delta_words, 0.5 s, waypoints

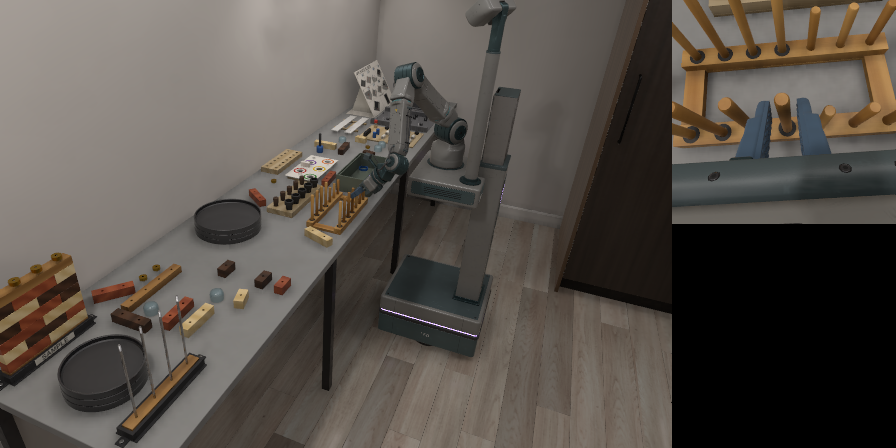R 101 874 1775, -65 71 28, 40 0 92, 22. Base. Camera 980, 2 50 87, 100 -3 0

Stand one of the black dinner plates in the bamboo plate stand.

R right 23 up 125 near 10 B500500500
